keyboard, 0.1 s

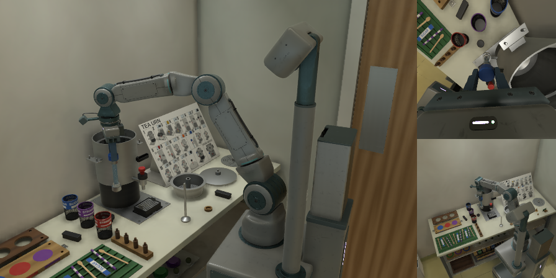R -347 589 1298, 0 100 0, -35 0 94, 36. Base. Camera 842, 0 38 93, 100 1 0

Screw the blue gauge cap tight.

> e12 x3
